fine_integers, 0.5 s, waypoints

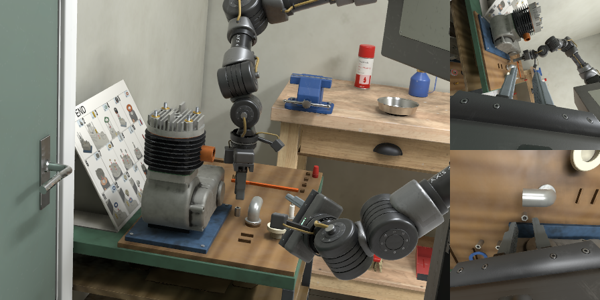R 436 -241 876, 0 0 -100, 29 96 0, 28. L 536 225 1031, 1 -100 -9, -53 -8 84, 30. Base. Camera 1110 1360 1542, -35 -89 -31, -94 34 8
43580,-24146,87625,-4547,-31031,-64,2791,53649,22451,103087,16149,-4554,4309,2980,0,0,0

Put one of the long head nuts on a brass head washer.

43655,-24228,82986,-4411,-31131,27,2791,53653,22452,103075,16146,-4553,4308,2980,-3,-5,2
